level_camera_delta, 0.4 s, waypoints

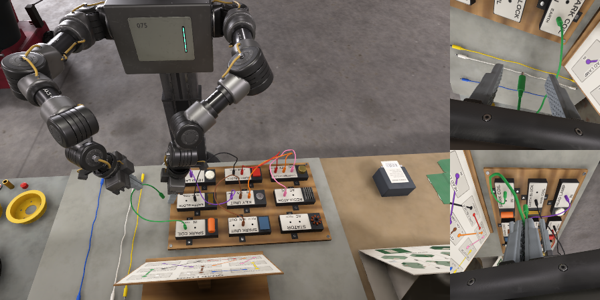R -268 726 430, 35 93 12, -32 0 95, 3. L -180 805 452, -30 95 -4, 15 0 -99, 60. Base. Camera 1032, 0 79 62, 100 0 0

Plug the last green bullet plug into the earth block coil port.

R499500500500500500498 L463513494500500499484 B500500500
